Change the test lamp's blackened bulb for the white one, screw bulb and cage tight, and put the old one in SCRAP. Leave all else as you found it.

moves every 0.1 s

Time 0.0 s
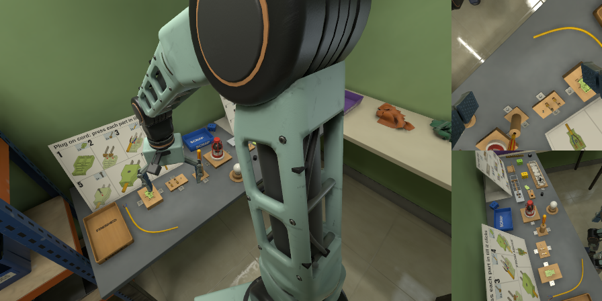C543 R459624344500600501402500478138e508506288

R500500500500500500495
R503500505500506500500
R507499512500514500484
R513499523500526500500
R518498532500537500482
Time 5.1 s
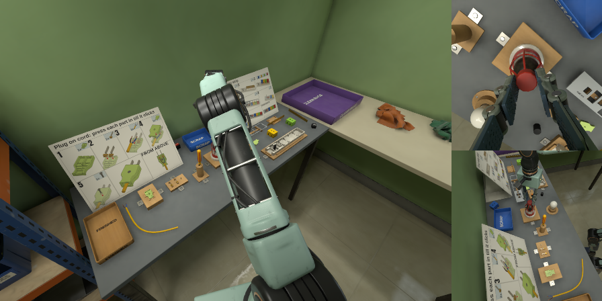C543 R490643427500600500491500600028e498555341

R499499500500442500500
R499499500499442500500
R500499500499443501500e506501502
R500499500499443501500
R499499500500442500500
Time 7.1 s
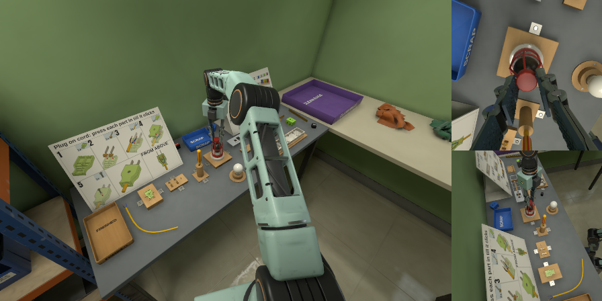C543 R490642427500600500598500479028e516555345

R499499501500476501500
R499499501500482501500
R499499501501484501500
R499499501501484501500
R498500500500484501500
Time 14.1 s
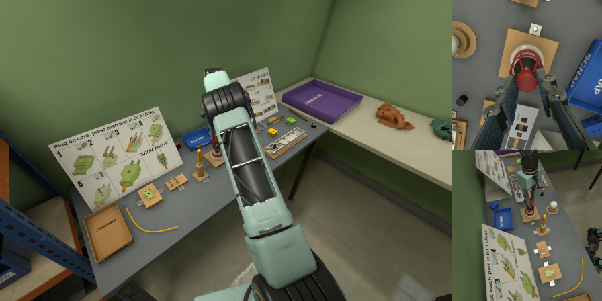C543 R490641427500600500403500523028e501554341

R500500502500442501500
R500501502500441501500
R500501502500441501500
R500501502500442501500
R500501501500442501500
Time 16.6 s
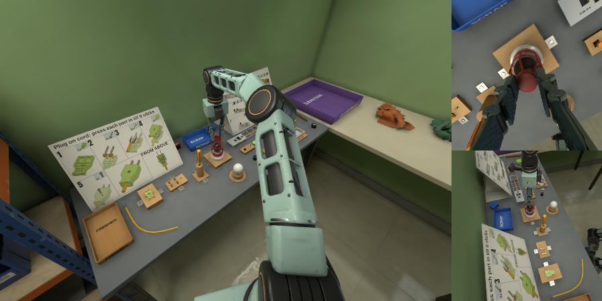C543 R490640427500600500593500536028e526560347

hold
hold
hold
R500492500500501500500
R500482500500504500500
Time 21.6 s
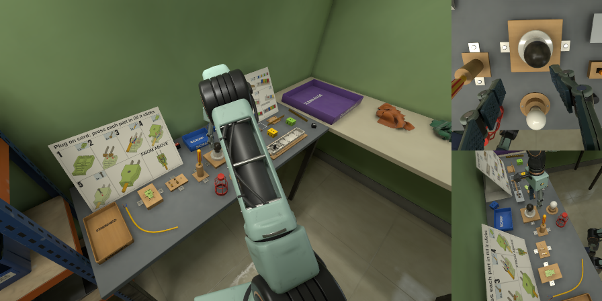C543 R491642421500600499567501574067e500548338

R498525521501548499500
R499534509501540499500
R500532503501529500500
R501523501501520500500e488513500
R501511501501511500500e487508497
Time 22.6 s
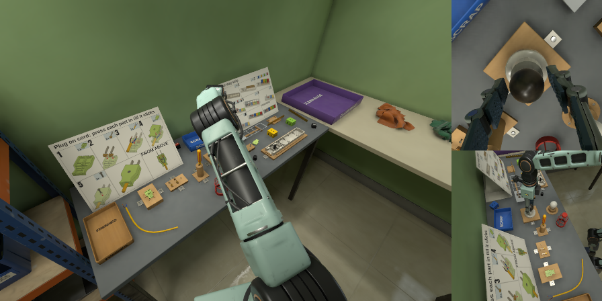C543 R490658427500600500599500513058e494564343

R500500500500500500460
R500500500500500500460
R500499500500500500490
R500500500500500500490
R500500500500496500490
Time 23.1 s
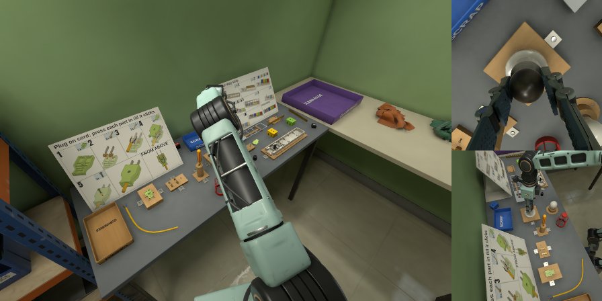C543 R490658427500600500599500514041e494564342

R500499500500477500500
R500499500500454500500
R500499500500443500500
R500499500500442501500
R500499500500443501500
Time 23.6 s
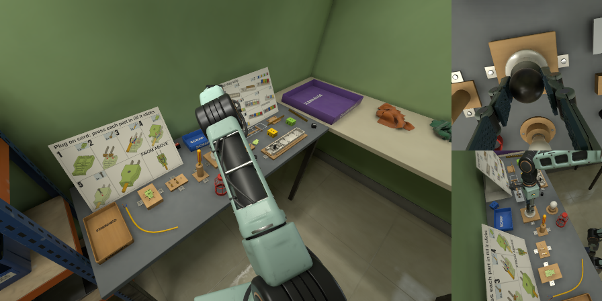C543 R490658427500600500562500579041e497562343

R500500500500442501500
R500500500500443501500
R500500500500442501500
R500500500499442501500
R500500500499443501500
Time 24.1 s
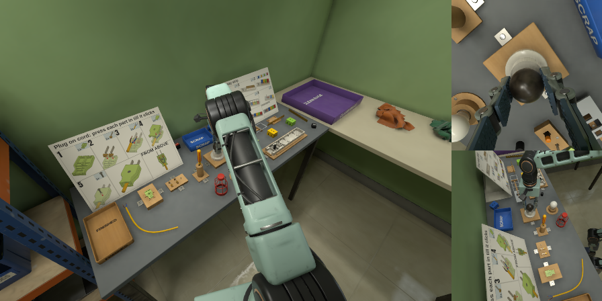C543 R490657427500600500459500591041e502560344

R500500500500443501500
R500500500500443500500
R500500501500442500500
R500500501499443500500
R500500501500442500500
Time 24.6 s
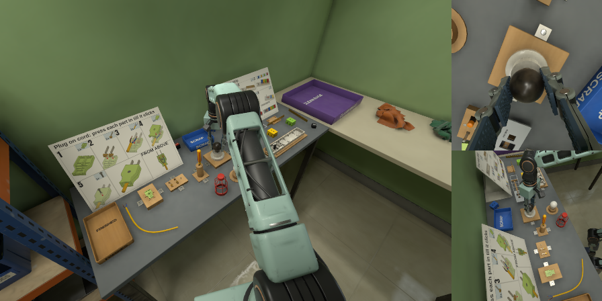C543 R490657427500600500400500508041e507560345

R500500501500443501500
R500500501500442500500
R500500501500442500500
R500500501500443501500
R500500500500442501500
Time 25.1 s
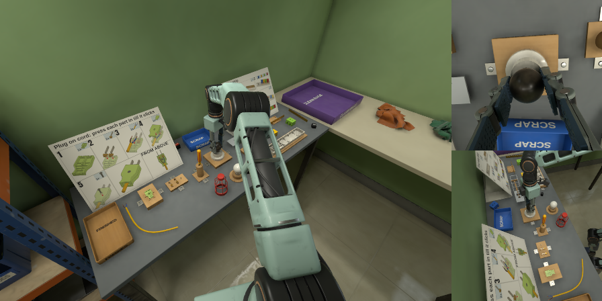C543 R490657427500600500437501422041e512559346

R500500500500443500500
R500500500499442500500
R500500500499443501500
R500500500499442501500
R500500500499443500500
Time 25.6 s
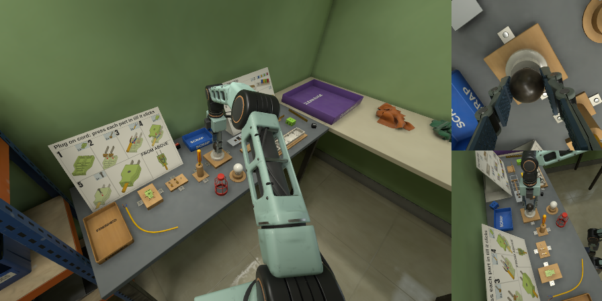C543 R490657427500600501548501413041e517561347

R500500500500443500500
R500500500500442500500
R500500500500443500500
R500500500500443500500
R500500500500446500500
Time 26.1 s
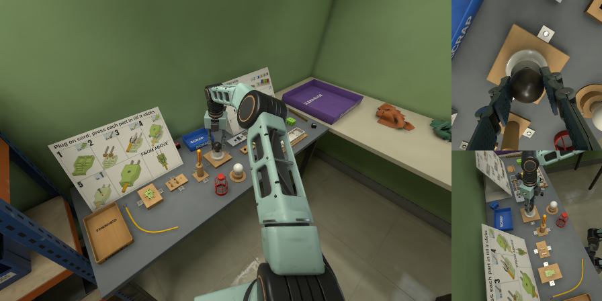C543 R490657427500600501600500501041e522562348

R500500500500466500500
hold
R500500500500498500500
hold
hold
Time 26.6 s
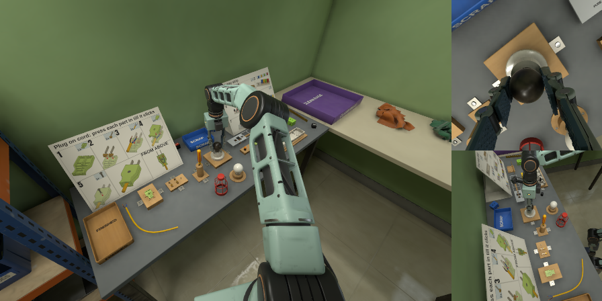C543 R490657427500600501595500531041e523563349

R500500500500500500515
hold
hold
hold
R500500500500504500500
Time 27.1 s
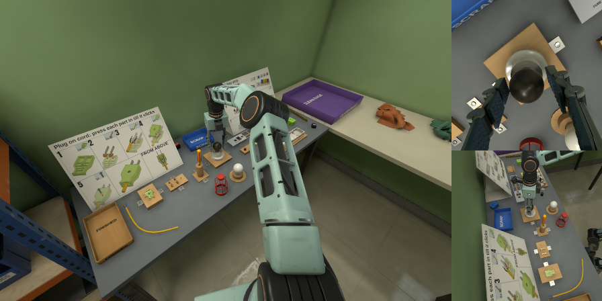C543 R490657427500600501595500530056e523563349

R500500500500523500500
R500500500500543500500
R500500500500552500500
R500499500500553500500
R500499500499554499500
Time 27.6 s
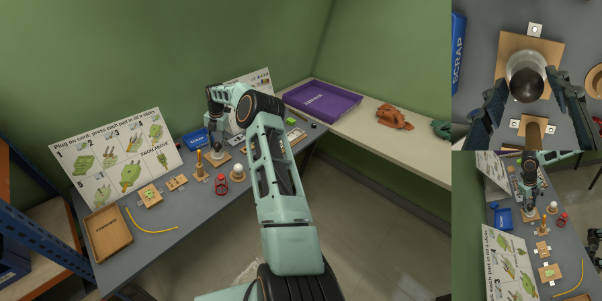C543 R490657427500600501587500450056e520561348

R500500500499555499500
R500501500500554500500
R500500500501554500500
R500499500500554500500
R499500500500554500500
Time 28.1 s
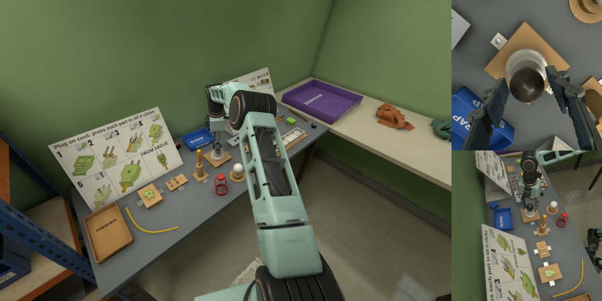C543 R490657427500600500513500401056e515560347

R500500500500554499500
R500500499500554499500
R500500500500553500500
R500500500500553500500
R500500500500555500500
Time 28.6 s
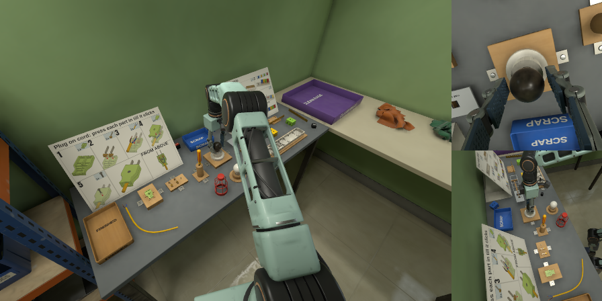C543 R490657427500600500417500445056e510559346

R500500500500554500500
R501500500500553500500
R500500500500554500500
R499500500500554500500
R500500500500555500500
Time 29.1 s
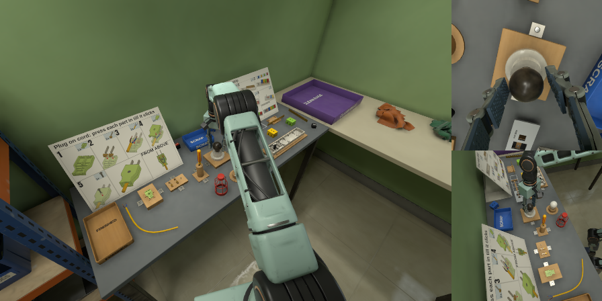C543 R490656427500600500406500533056e505559345

R500500500500553500500
R500500500500554500500
R500500500500554500500
R500500500500550499500
R500500500500532499500
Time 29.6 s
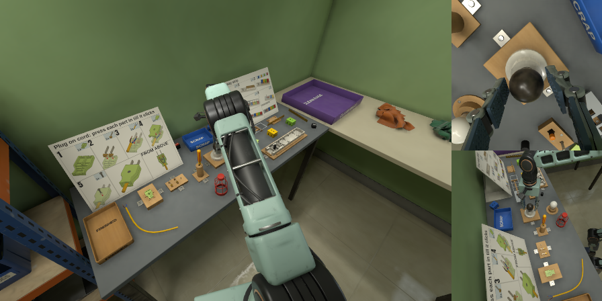C543 R490656427500600500475500597056e501560344

R500500500500511500500
hold
R500500500500500500460
R500500500500499500460
R500500500500499500460
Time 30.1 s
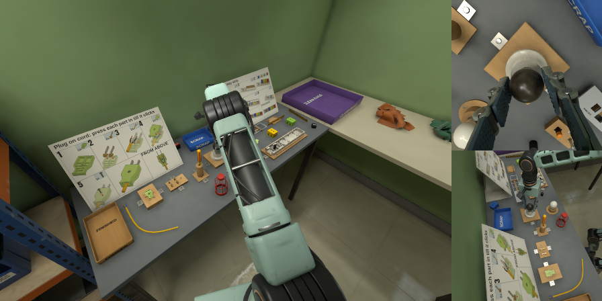C543 R490657427500600500485500599043e500560344

R500500500500500500460
R500500500500500500490
R500500500500500500490
R500500500500496500490
R500500500500477500500
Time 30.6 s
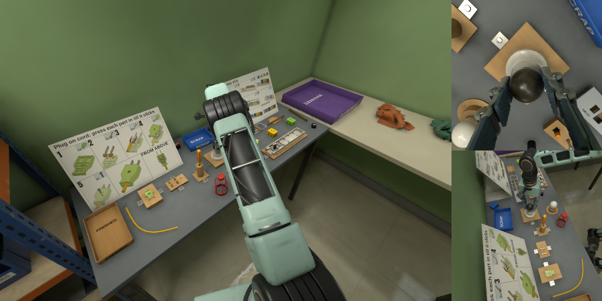C543 R490657427500600500478500598042e500560344

R500500500500457500500
R500499501500448500500
R500499501500447501500
R500499501500446501500
R500499501500446500500
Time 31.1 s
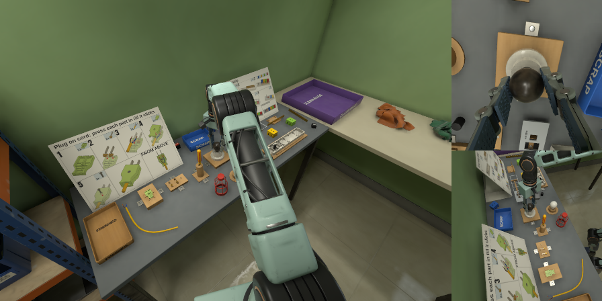C543 R490656427500600500407500537042e505559344

R500499501500446500500
R500499501499446501500
R500499501500445501500
R500499501500446501500
R500499501500447501500
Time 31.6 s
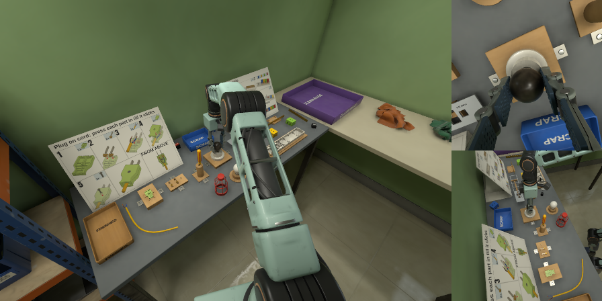C543 R490656427500600500419501441042e510559346

R499499501500447501500
R499499501500446501500
R499499501499446501500
R499499501499445501500
R499499501499446501500
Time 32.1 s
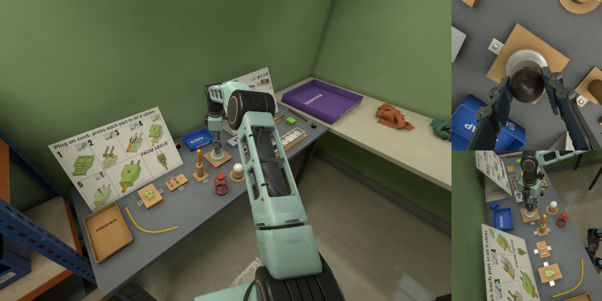C543 R490656427500600501508501400042e514559347

R499499501499445501500
R499499501499446500500
R499499501499446500500
R500499501500446500500
R500499501500446500500
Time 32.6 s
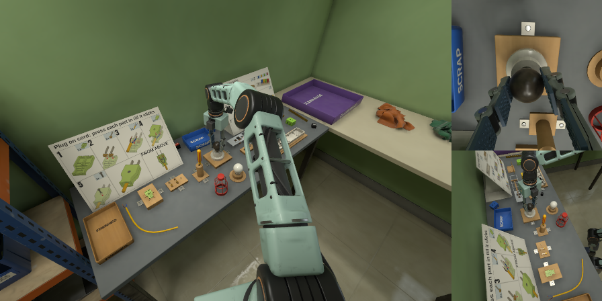C543 R490656427500600500584500445042e519561348

R499499501500446500500
R499499501500446500500
R500499501500449500500
R500499501500469500500
R500499501500488500500
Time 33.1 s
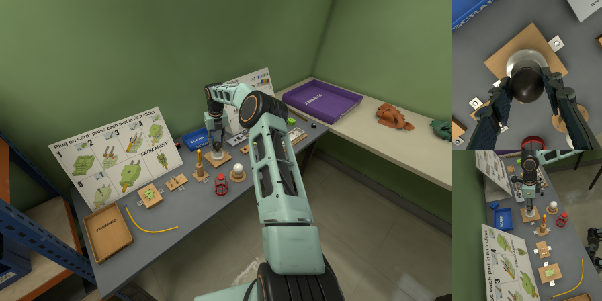C543 R490656427500600500595500530042e522563348

hold
hold
R500499501500501500515
hold
R500500500
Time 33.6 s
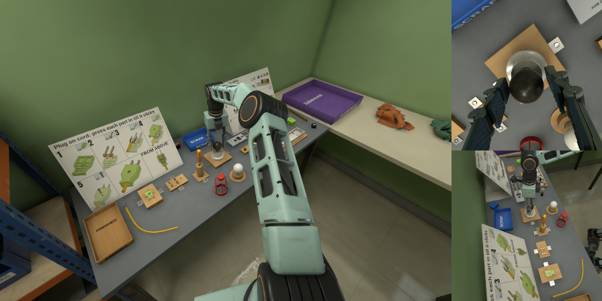C543 R490656427500600500595500531057e522563349

hold
R500501500500504500500
R500500500500523500500
R500500499500543500500
R499500499500552500500
